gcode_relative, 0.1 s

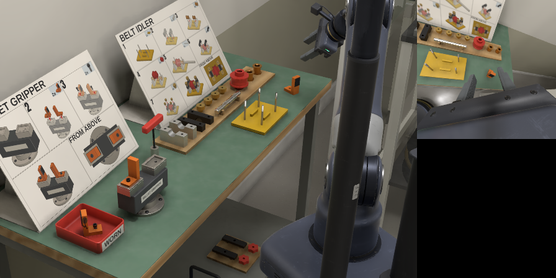R 593 -325 1100, 73 11 -68, 57 -64 51, 50. Base. Camera -770 936 1934, 70 -47 -53, -56 -83 1

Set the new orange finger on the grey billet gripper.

G91 G1 X6.4 Y-15.1 Z-13.7 A6.0 B-0.7 C-5.5 S50.3
